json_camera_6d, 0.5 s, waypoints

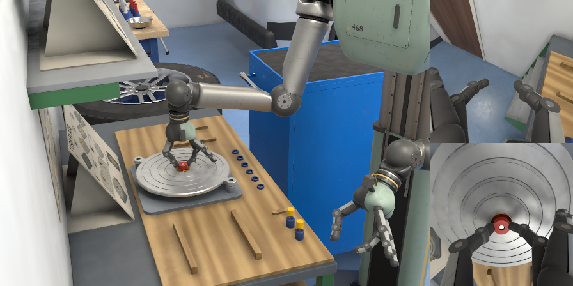R -103 60 1734, 3 89 45, 97 -13 19, 23, tips 0 -21 144, 23 95 136, 0 20 146, -23 97 134. L 291 214 1195, -58 79 -20, -67 -31 68, 44, tips 0 32 145, 23 -103 129, 0 -30 146, -23 -103 129. Base. Camera 916, -4 -89 -45
{"right": {"position": [-0.103, 0.060, 1.734], "rotation": [-0.229, -0.432, 0.872, 0.973, -0.132, 0.191], "gripper": 0.023, "thumb": [0.000, -0.021, 0.144], "index": [0.023, 0.095, 0.136], "middle": [0.000, 0.020, 0.146], "ring": [-0.023, 0.097, 0.134]}, "left": {"position": [0.291, 0.214, 1.195], "rotation": [-0.470, -0.527, -0.708, -0.666, -0.314, 0.676], "gripper": 0.044, "thumb": [0.000, 0.032, 0.145], "index": [0.023, -0.103, 0.129], "middle": [0.000, -0.030, 0.146], "ring": [-0.023, -0.103, 0.129]}, "base": [0.000, 0.000, 0.000]}

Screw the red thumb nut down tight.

{"right": {"position": [-0.103, 0.059, 1.734], "rotation": [0.740, -0.321, 0.591, 0.672, 0.314, -0.671], "gripper": 0.008, "thumb": [0.000, 0.006, 0.132], "index": [0.023, 0.086, 0.142], "middle": [0.000, -0.018, 0.125], "ring": [-0.023, 0.084, 0.142]}, "left": {"position": [0.291, 0.215, 1.195], "rotation": [-0.469, -0.527, -0.709, -0.666, -0.316, 0.676], "gripper": 0.044, "thumb": [0.000, 0.032, 0.145], "index": [0.023, -0.103, 0.129], "middle": [0.000, -0.030, 0.146], "ring": [-0.023, -0.103, 0.129]}, "base": [0.000, -0.001, 0.001]}
